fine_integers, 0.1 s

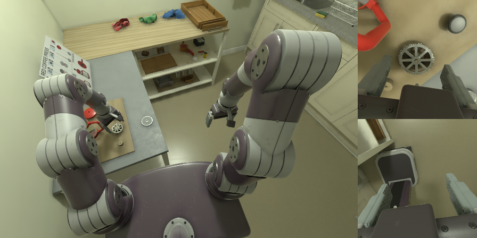R 309 -274 205, 0 0 -100, 0 -100 0, 94. L 492 255 60, 0 0 -100, 67 -74 0, 86. Base. Camera 9 -15 795, 51 -11 -85, -22 -98 0
30941,-27355,20514,-31410,-4,30,9400,49180,25480,6048,-29307,-11290,-56,8593,0,0,0

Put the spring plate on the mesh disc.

30951,-27353,20510,-31409,-2,17,9400,49130,25516,5193,-29291,-11354,49,8593,5,8,-3
